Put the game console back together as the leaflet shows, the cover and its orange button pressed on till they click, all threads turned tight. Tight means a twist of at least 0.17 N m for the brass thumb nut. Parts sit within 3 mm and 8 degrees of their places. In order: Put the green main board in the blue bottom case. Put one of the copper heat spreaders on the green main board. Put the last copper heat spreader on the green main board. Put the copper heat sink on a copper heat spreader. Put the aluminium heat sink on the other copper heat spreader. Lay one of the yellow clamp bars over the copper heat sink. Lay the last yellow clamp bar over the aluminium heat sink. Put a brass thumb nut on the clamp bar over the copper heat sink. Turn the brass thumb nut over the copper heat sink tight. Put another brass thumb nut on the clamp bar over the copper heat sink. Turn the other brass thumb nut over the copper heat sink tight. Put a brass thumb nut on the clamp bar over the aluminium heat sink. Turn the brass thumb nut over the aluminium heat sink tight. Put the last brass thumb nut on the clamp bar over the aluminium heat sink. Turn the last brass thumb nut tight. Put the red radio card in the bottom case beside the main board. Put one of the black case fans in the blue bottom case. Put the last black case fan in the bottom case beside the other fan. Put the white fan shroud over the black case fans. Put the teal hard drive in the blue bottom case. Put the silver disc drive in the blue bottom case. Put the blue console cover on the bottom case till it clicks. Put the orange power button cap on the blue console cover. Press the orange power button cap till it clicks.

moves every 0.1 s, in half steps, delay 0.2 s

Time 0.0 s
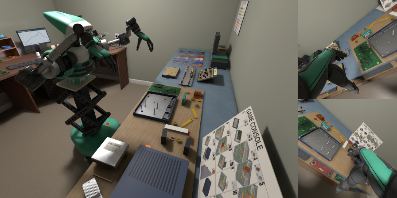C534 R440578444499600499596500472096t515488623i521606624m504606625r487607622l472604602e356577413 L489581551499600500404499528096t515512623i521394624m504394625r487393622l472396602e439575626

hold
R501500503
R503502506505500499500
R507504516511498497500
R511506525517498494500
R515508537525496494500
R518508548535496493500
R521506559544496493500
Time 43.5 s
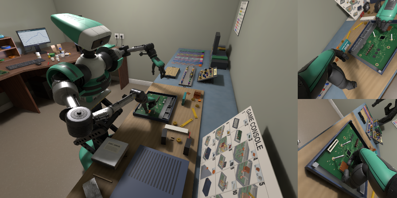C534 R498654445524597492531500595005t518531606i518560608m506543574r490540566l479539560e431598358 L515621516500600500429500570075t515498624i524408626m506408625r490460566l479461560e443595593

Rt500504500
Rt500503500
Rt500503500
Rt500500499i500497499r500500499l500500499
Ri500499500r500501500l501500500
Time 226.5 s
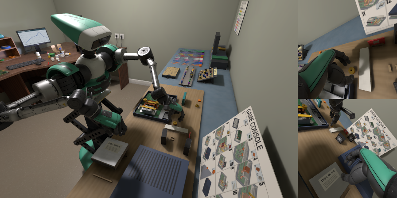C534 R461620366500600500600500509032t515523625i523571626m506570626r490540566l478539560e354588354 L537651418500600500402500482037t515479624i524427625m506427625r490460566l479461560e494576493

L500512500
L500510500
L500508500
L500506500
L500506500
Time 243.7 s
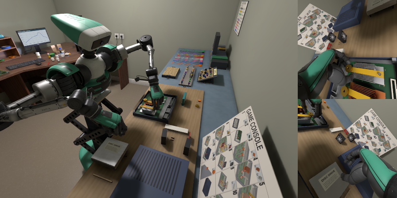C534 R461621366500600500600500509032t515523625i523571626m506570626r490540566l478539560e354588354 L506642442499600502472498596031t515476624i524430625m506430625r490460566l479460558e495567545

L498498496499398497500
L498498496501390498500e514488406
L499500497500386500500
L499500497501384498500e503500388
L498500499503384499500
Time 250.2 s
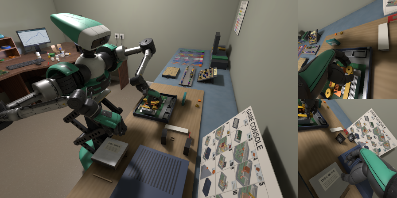C534 R461621366500600500600500509032t515523625i523571626m506570626r490540566l478539560e354588354 L507642441499600500409499459031t515476625i524430625m506430626r490460566l479461559e497567511

L497498501502458501500t501501499i500505500m500505499
Lt502494498i499500499
L497500501t502489497i499501499m500506497r500500498l500500499
Lt501486497i499502499m499506497r500500497l500500497
L498500499501528503500t500488497i499504499r500500497l501500497
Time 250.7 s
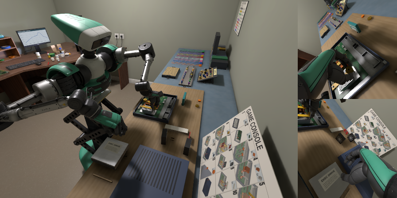C534 R461621366500600500600500509032t515523625i523571626m506570626r490540566l478539560e354588354 L507642441500600501447500415019t514472625i524439626m507437626r490460566l479461559e496570500

L499498502501572503500m500507498r500500497e504472537
L498498503500602500500m500508497r500500497l501499498
L498498503498612499500t499487497i500506498r500500497l500500498
L498500503499614502500t498486496r500500497l500500498e506478592
L498498503499614502500i499506498r500499497l500500498
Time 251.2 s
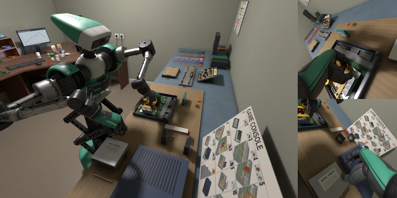C534 R461621366500600500600500509032t515523625i523571626m506570626r490540566l478539560e354588354 L507642441499600501423500437017t516470624i523438625m506438626r490460562l479461556e496566506

L498498503500614500500m500508497l500499498e498492606
L498500503500612500500r500499498l500499498
L500498504499612502500e489512598
L500500504499610502500e485506584
L500500504497600501500t497487496m499510496r499499499l500499499e484498558
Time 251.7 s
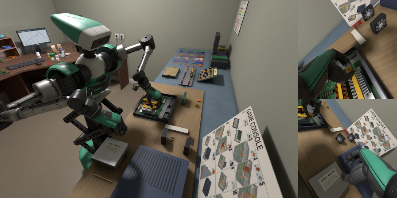C534 R461620366500600500600500509032t515523625i523571626m506570626r490540566l478539560e354588354 L506642441499600502406498533017t516469624i524438625m506437626r490459558l479460553e497564531

L500500504497586501500
L502500504499574502500
L502498504499570502500t498488497m500510496r500499499e506542517
L502500504499572502500
L502500504499574502500
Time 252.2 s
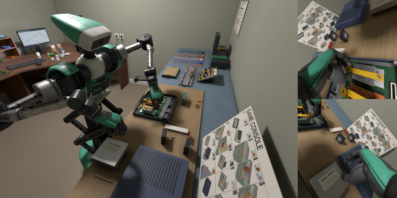C534 R461621366500600500600500509032t515523625i523571626m506570626r490540566l478539560e354588354 L506642441500600502466498594017t515468624i524438625m506437626r490458556l478459551e494565544

L503500502501580503500
L503500502501594503500
L503500502500608504500e520550435
L503500502500614504500
L502500501501614503500e513520396
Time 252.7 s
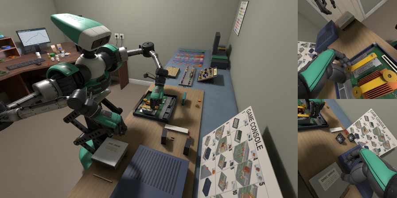C534 R461620366501600500600500509032t515523625i523571626m506570626r490540566l478539560e354588354 L506642442500600501542499591017t514469625i524438625m506436626r490457556l478459551e498580541

L502500501502612501500
L502500501502614501500e497504387
L500500500502614501500m499511495
L501500498502596501500t499493498i500503499m500507497
L498500499503556502500t500499500i500501500m500501500e489496445
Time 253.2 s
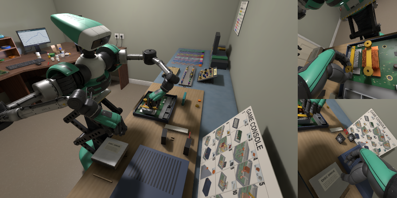C534 R461621366500600500600500509032t515523625i523571626m506570626r490540566l478539560e354588354 L507642442500600500599500511016t513469625i524438625m506436626r490457556l478459551e501585516

L497500501502504501500t500501500i500499500m500499500
L499500502501446498500i500498500m500498500
L499502502501406498500t500501499i500497500m500497500e513502580
L501500503500388500500t500502500i500497500m500497500
L501498503499386502500t501507500i500493500m500494500r500501502l500501501e504494611
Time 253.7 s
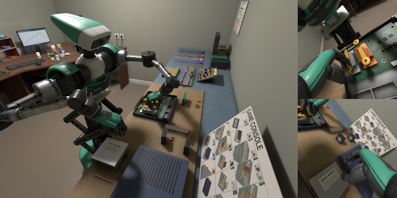C534 R461621366500600500600500509032t515523625i523571626m506570626r490540566l478539560e354588354 L507642441500600501598500483020t513471625i524437625m506435626r490457556l478459551e499585508

L499498502497386501500t501505500i500495500m500496499r500501504l500501503
L499498502498384499500r500503505l501503504e488476602
L499498502498384499500t501500500r500501506l501501505
L497496501497392501500e479454571
L496496500497406501500m500501500r500499503l500500503e480440546
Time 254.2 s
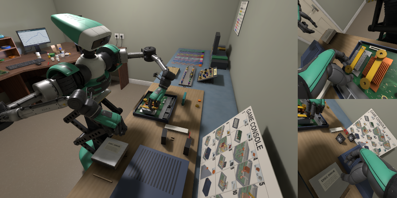C534 R461620366500600500600500509032t515523625i523571626m506570626r490540566l478539560e354588354 L507643442500600502567499574032t514477625i524430625m506429625r490459560l478460554e500583535

L498496499498418499500r500500502
L498498499498424499500r500500502l500500502
L497498501498430499500e489454496
L497500501500432500500
L498500499500430500500
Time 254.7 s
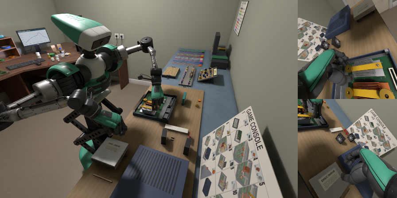C534 R461621366500600500600500509032t515523625i523571626m506570626r490540566l478539560e354588354 L506642442499600502497498600031t515476625i524430625m506430625r490460565l478461558e495568545

L498500499500418500500
L499498497498406499500
L499498497499398497500
L499498497501392498500e511488407
L501498498503386499500
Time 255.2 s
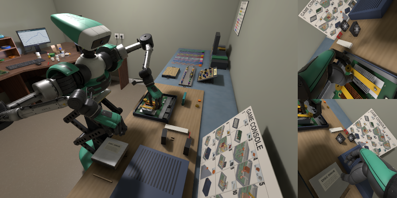C534 R461621366500600500600500509032t515523625i523571626m506570626r490540566l478539560e354588354 L506643442498600501428498570031t515476625i524430625m506430625r490459566l478461559e495564539

L501498498503386499500e501498389
L499502497503386499500
L498500499503386499500t500498500m500501500
L498500499502386501500t500492500i500506500m500507500e493530414
L497500501502386501500t500491500i500511500m500511500
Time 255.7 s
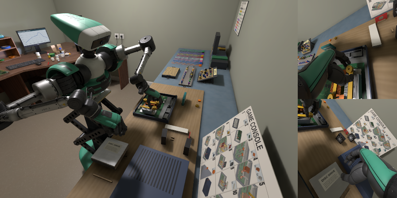C534 R461621366500600500600500509032t515523625i523571626m506570626r490540566l478539560e354588354 L506642441499600500403499478031t515476625i524430625m506430625r490459566l478461559e497564514

L496500500502418501500t500494500m500505500
L497500501502464501500t501500499m500505500
Lt502494498i499501499m500502498
Lt503488497i499503499m500505498r500500498l501500498
Lt503484496i498505498m500505497r500500497
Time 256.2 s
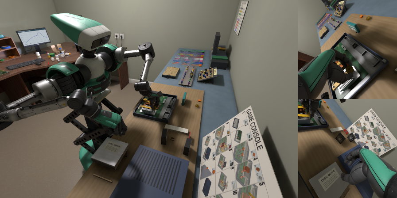C534 R461621366500600500600500509032t515523625i523571626m506570626r490540566l478539560e354588354 L506642441500600500446500416019t514471625i525438626m506438626r490459566l478461559e496570500

Lr500500497l501500497
L500500500500512500500t502486496i499507498m499506498r500500497
L500500500500552500500r500500497l501500498e502478524
L499500502500592500500r500500497l500500498
L499498502499610502500
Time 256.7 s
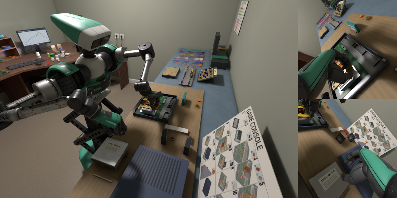C534 R461621366500600500600500509032t515523625i523571626m506570626r490540566l478539560e354588354 L506642441499600501443500418016t515469624i524437626m506438625r490459562l479461556e496570500

L499498502499612502500r500499497l500500498e508474584
L500500500500612500500
L499500502500612500500t501487496r500499498l500499498e499490599
L499500502499612502500
L499500502499610502500i498508497r500499498l500499499e491508602
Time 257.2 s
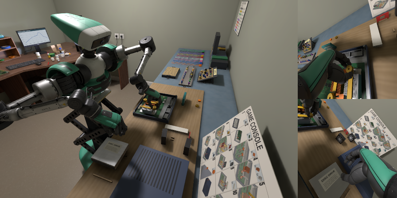C534 R461621366500600500600500509032t515523625i523571626m506570626r490540566l478539560e354588354 L506642442499600501400499496016t515469624i524437626m506439625r490459558l479461553e497563519

L497500501499610502500
L496500502499604502500e483494560
L496500502499590502500t500488497r499499499l500499499
L499500502499576502500
L500500500499570502500i499510498m501508497
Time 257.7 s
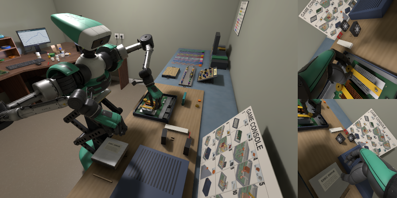C534 R461621366500600500600500509032t515523625i523571626m506570626r490540566l478539560e354588354 L506642442499600502442498581016t515468624i523435625m505438626r490458556l478459552e495564541

L499500502499570502500e511556513
L499500502501574503500
L499500502501576503500
L499502502501588503500
L499502502501602503500
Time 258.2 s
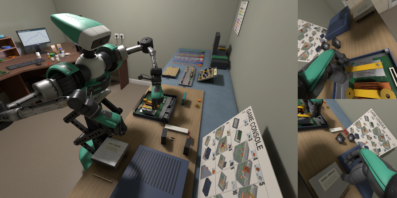C534 R461620366500600500600500509032t515523625i523571626m506570626r490540566l478539560e354588354 L507642441500600501505499600016t514468624i524436626m507438626r490457556l478458551e496572545

L499502502501612503500e520538419
L499502502501614503500
L499500502502614501500
L499500502502614501500e501508389
L499502502502612501500
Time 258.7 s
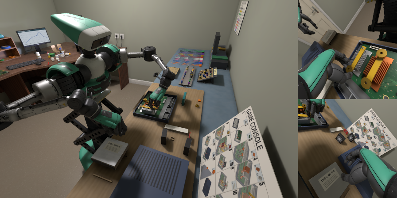C534 R461621366500600500600500509032t515523625i523571626m506570626r490540566l478539560e354588354 L507642441500600500582500557016t514468625i524437626m507438626r490457556l478458551e500584529

L499500502503608499500t502490497i499506498m499506498e486496401
L499500502503574499500t501496499i500502499m500502499
L500502500503528499500t500499500i500499500m500499500
L501502503501466498500t500501500i500498500m501498500
L501502503501418498500t500501500i500498500m500497500e512500565
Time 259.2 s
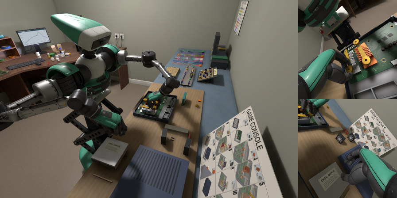C534 R461621366500600500600500509032t515523625i523571626m506570626r490540566l478539560e354588354 L506642441499600500595501470017t513470625i524437626m506439625r490457556l478458551e499585505

L501500503500392500500t500502500i500497500m500497500
L501498503498386499500t501504499i500494500m500495500r500500501l500500501e508494609
L499500502498384499500t501505499i500493500m500494499r500502504l501501504
L498498499497386501500i500494500r501503505l500501503e491480606
L498498499497386501500t501502500i500495500m500499500r500501506l501502505
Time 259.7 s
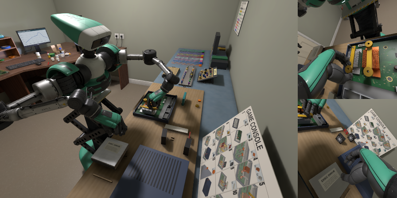C534 R461621366500600500600500509032t515523625i523571626m506570626r490540566l478539560e354588354 L507643442500600502594500534025t513473625i524434625m507433626r490457556l478458551e501585521

L498496499497388498500i500499500r500500503l500500503
L497496501496400500500i500502500r500500502l500500503e479444559
L496494500496414500500r500501503l500500502
L497496498498422499500r500500502e483426509
L497496498498428499500r500500502
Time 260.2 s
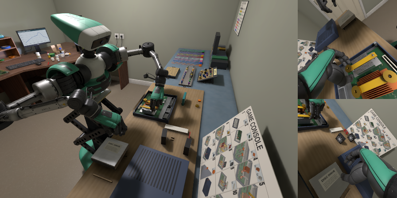C534 R461620366500600500600500509032t515523625i523571626m506570626r490540566l478539560e354588354 L507643442499600502524498597033t514477624i524428625m507430625r490459563l478460557e497576543

L496498500498430499500l501500501e494474499
L496500500500432500500r500500501e504512500
L501498498500424500500r500500501l501501501
L501498498498412499500
L499496497498402499500e512490440
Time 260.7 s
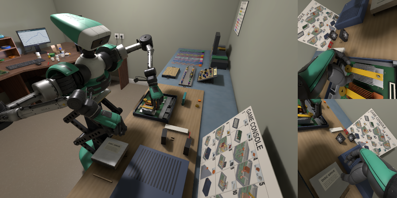C534 R461621366500600500600500509032t515523625i523571626m506570626r490540566l478539560e354588354 L506643442499600502460498591032t514477624i524430625m507430625r490460565l479460559e495567544

L498498496501394498500
L498498496501390498500e511490395
L499502497501388498500
L501500498503386499500e500504393
L498500499502386501500
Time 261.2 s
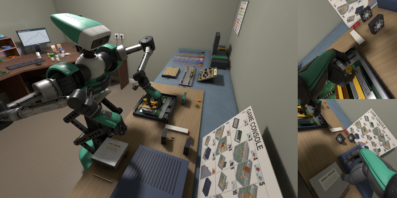C534 R461620366500600500600500509032t515523625i523571626m506570626r490540566l478539560e354588354 L506642441499600500404499527032t514477624i524430625m507430625r490460566l479461560e498566528

L497500498502386501500t501496500i500504500m499505500
L497500501502386501500t501491500i500510500m500510500e491532420
L497500501503404502500t500489500i500511500m500510500e487514436
L498500499503446502500t500496499i500501499m500502499r500500499l500500499
Lt501493498i499500499m499503498r500500497l500500498
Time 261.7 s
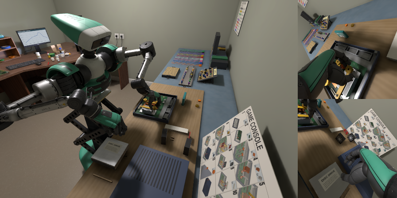C534 R461620366500600500600500509032t515523625i523571626m506570626r490540566l478539560e354588354 L507642441500600500427499432023t515473624i524434625m506435625r490460566l479461560e497571504

Lt503489496i499503498m499506496l500500497
Lt502490497r500500497
L499500502500516500500i499506499m500507498r500500497l501499497
L499498502500558500500r500500497
L499498502499594502500t501490498r500500497l501499498e507468555
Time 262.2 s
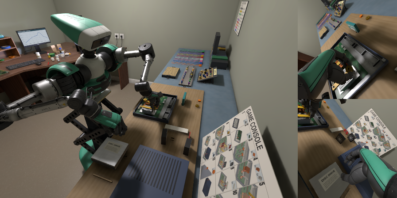C534 R461621366500600500600500509032t515523625i523571626m506570626r490540566l478539560e354588354 L506643441499600501445500416017t515469623i524437625m506437625r490460563l479461557e496571500

L499498502499610502500r500500497l500500498
L499500502500612500500e506472585
L499500502498612499500r500499498l500500498
L499500502499612502500e499490604
L499500502499612502500
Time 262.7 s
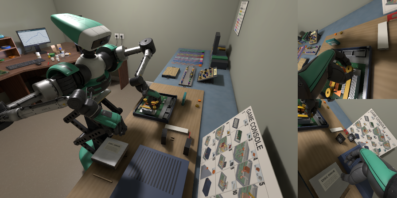C534 R461620366500600500600500509032t515523625i523571626m506570626r490540566l478539560e354588354 L506642441499600501402499479017t516469624i524437625m506437625r490460559l479460553e497565514

L499500502499612502500t499490497r499499499l500499499e489506601
L499500502499610502500
L498500503499604502500e484498558
L499500502499588502500r500499499l500499499
L499500502499576502500
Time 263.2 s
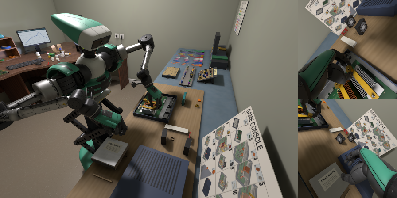C534 R461620366500600500600500509032t515523625i523571626m506570626r490540566l478539560e354588354 L506642441499600502430498572017t516469624i524437625m506437625r490459557l478459551e496565539

L500500500498570503500e506540517
L502500501498572503500
L502500501499574502500
L502500501499580502500
L500502500500594500500
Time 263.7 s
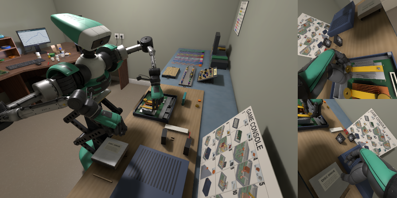C534 R461621366500600500600500509032t515523625i523571626m506570626r490540566l478539560e354588354 L506642441499600501495499600017t515469624i524437625m506437625r490458556l478458551e496571545

L502502501500606500500
L500500500499612502500e519534413
L500500500501614503500
L500500500500614500500e507510390
L500500500500612500500
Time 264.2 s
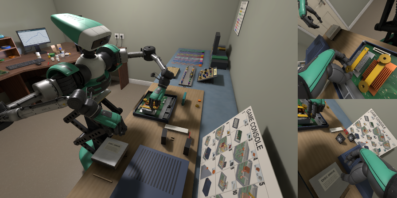C534 R461620366500600500600500509032t515523625i523571626m506570626r490540566l478539560e354588354 L507642441499600501565500576017t515469624i524437625m506437625r490458556l478458551e500584533

L500500500501612498500e490498392
L498500499503602499500t500493498i499503499m500505498r500499500
L498500499503566499500t500498500i500501500m500501500r500499500
L499502502501516498500t499500500i500499500m500499500r500501500
L501502503500456496500t499500500i500498500m500497500r500501500e509498536
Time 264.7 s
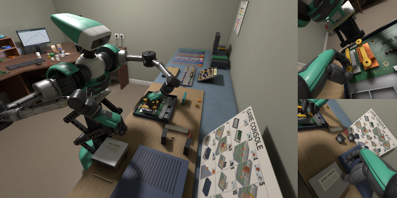C534 R461620366500600500600500509032t515523625i523571626m506570626r490540566l478539560e354588354 L507642441498600500597502477017t515470624i523438625m506437625r490458556l478458551e499586507

L501502503502412497500t499501500i500497500m500497500
L501500503501392498500t500501499i500497500m500497500e512498598
L501500503500386500500t500505499i500494500m500495500r500500502l500501501
L501498503498386499500t501505500i500493500r500501504l500501503e498486613
L501500503498386499500t501503500i500494500r500501503l501502506
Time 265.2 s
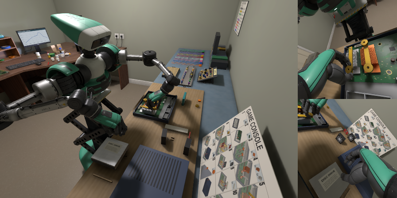C534 R461621366500600500600500509032t515523625i523571626m506570626r490540566l478539560e354588354 L506643441499600501599501517023t514472624i524436625m506434625r490458556l478458551e501586517

L499500502498386499500r500501506l500501504e483472599
L500498500498388499500i500501500l500500502
L498496499498402499500r500500504l500500502e479438551
L498496499498416499500t500500501r500500502
L497496501499424497500r500500502
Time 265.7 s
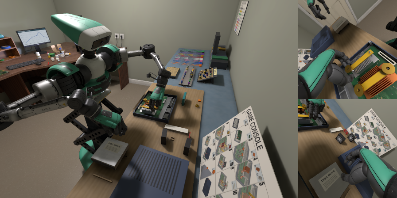C534 R461620366500600500600500509032t515523625i523571626m506570626r490540566l478539560e354588354 L507643442499600502538499593032t515476624i524428625m506430625r490460563l478460556e498580541

L497500501498430499500l501500502
L497498501498432499500e493470496
L497498501500430500500
L498498499501422498500l500501501
L499498497499410497500
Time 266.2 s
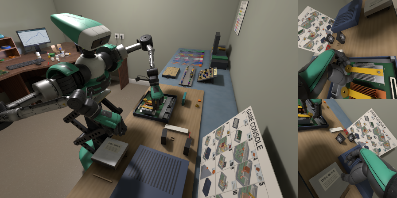C534 R461621366500600500600500509032t515523625i523571626m506570626r490540566l478539560e354588354 L506643442498600501470498595031t515476625i524430625m506430625r490460566l479460559e494566544

L500498496499400497500e513490435
L501498498501392498500
L499498497501388498500e511494399
L499500497500388500500e502498390
L499500497503388499500
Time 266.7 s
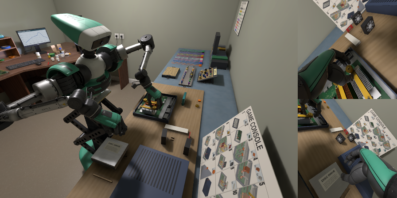C534 R461620366500600500600500509032t515523625i523571626m506570626r490540566l478539560e354588354 L506642442499600500410499543032t515477625i524430625m506430625r490460566l479461560e497564532

L498500499503386499500e496520400
L497502501502386501500t500493500i500504501m500506500
L497502501502386501500t500488500i500510501m500511500e491530425
L497500501503412502500t500494500i500511500m500507500
L496498500503454502500t500499499m500506499
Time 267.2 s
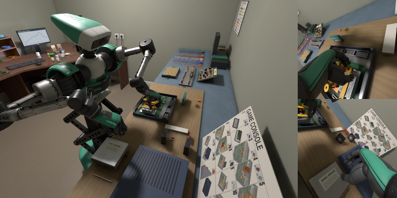C534 R461621366500600500600500509032t515523625i523571626m506570626r490540566l478539560e354588354 L506642441500600500411500455031t515476625i524430625m506430625r490460566l479461560e497567507

L497500501t502493498i500502499m500502499l500500499
Lt503487497i499504498m500504498r500500497l501499498
Lt503487497l501500497
Lt502489497r500500497l501500497
Li499506498m500504498r500500497
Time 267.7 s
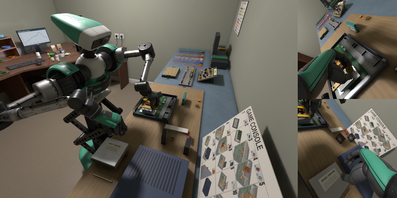C534 R461621366500600500600500509032t515523625i523571626m506570626r490540566l478539560e354588354 L506643441499600501444500417017t514470625i524437626m506438626r490460565l479461559e496570500

L500500500500508500500r500500497l501500498
L500500500500542500500r500500497l500500498
L499498502499576502500
L499498502499594502500r500499497l500500498e507470560
L499498502498588499500
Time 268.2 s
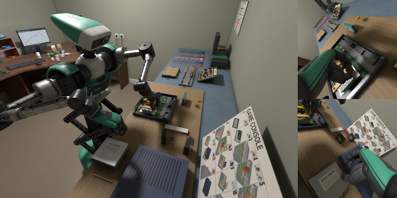C534 R461621366500600500600500509032t515523625i523571626m506570626r490540566l478539560e354588354 L506643441499600501434500425017t515469624i525436626m506438625r491460560l479461555e496570501

L497498501498554499500t501488497i498508498m500505498l500499498
Lt501486496i498509498m500506498r499499499
Lt500489497i498508498m500505498r499499499l500499499
Lt500488497i498510497m500506498l500499499
Lt500491497i499507498m500504498
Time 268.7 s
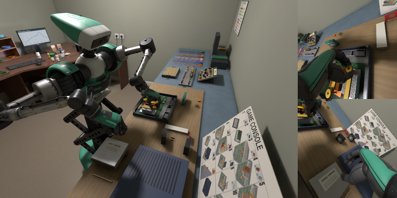C534 R461620366500600500600500509032t515523625i523571626m506570626r490540566l478539560e354587354 L506643442499600501404499473016t516468624i524436626m506438625r491459557l479460552e497565513

L500498500500498500500t500497499i500502499m500501499
Lt500501500i500499500m500499500l500501501
Lt500501500i500498500m500499500
L500496500t500502500i500498500m500498500
L500490500500502500500t500502500i500498500m500498500
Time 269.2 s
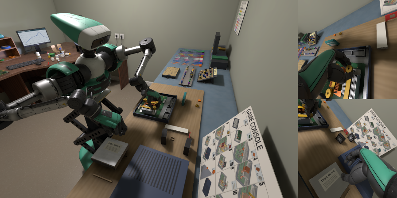C534 R461620366500600500600500509032t515523625i523571626m506570626r490540566l478539560e354587354 L506643441499600501404499472018t516469624i524435626m506437625r490458557l478459551e497565513

L500486500t500506500i500495500m500494500r500500502l501500501
L500484500t500506500m500494500r500500504l501500503
L502482501t500502500i500500499m500498500r500501503
L514476504500498500500t500504500i500498500m500497500r500501506
L530470508500496500500i500498500l500500502
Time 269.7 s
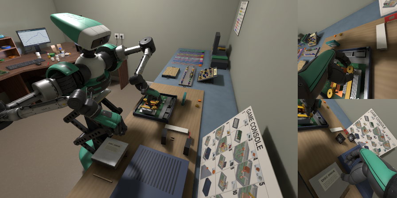C534 R461620366500600500600500509032t515523625i523571626m506570626r490540566l478539560e354587354 L506641441499600501404499473028t515474625i524430626m506432625r490459558l478460553e497564513

L552474514500494500500r500500504
L571484521500494500500r500500502l500500502e500494528
L587492526500492500500e501498526
L595496528500490500500l500500502e503506523
L601496529499490497500e504510516
